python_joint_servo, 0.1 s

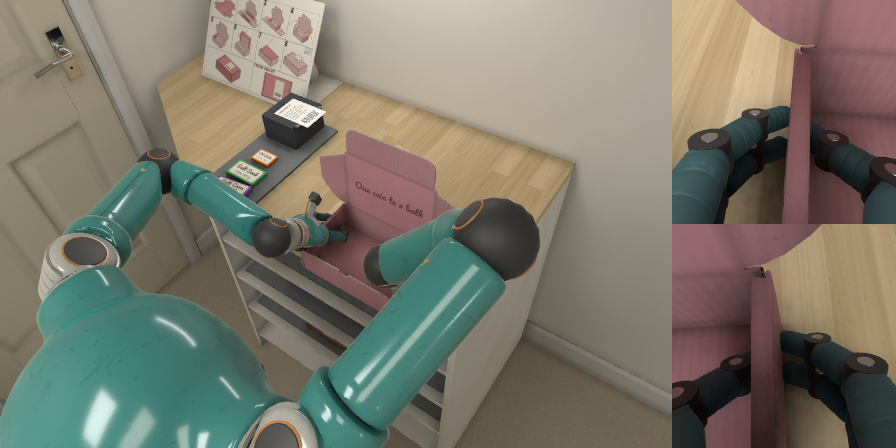R joints 144 47 -134 122 47 -49 -144, 549 -112 23, 60 2 -80, 0 -100 -2, 4, tips 0 -17 144, 12 3 145, -12 4 142. L joints 88 56 -74 128 -159 94 5, 547 127 28, 78 7 -62, 6 -100 -5, 3, tips 0 19 144, 12 -2 147, -12 -2 144. Torso joints 383. Base. Camera -26 -443 913, 48 47 -74, 62 -78 -10
right.servo_j([2.511, 0.821, -2.334, 2.125, 0.817, -0.852, -2.509])
right.gripper.move(0.004)
right.move_thumb(0.000, -0.017, 0.144)
right.move_index(0.012, 0.003, 0.145)
right.move_middle(-0.012, 0.004, 0.142)
left.servo_j([1.541, 0.971, -1.291, 2.239, -2.780, 1.636, 0.083])
left.gripper.move(0.003)
left.move_thumb(0.000, 0.019, 0.144)
left.move_index(0.012, -0.002, 0.147)
left.move_middle(-0.012, -0.002, 0.144)
torso.move(0.383)
base.move(0.000, 0.000, 0.000)

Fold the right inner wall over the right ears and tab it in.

right.servo_j([2.514, 0.828, -2.338, 2.125, 0.816, -0.843, -2.517])
right.gripper.move(0.000)
right.move_thumb(0.000, -0.002, 0.137)
right.move_index(0.012, -0.016, 0.135)
right.move_middle(-0.012, -0.004, 0.138)
left.servo_j([1.519, 0.957, -1.331, 2.233, -2.863, 1.642, 0.101])
left.gripper.move(0.000)
left.move_thumb(0.000, -0.002, 0.135)
left.move_index(0.012, 0.018, 0.135)
left.move_middle(-0.012, 0.009, 0.138)
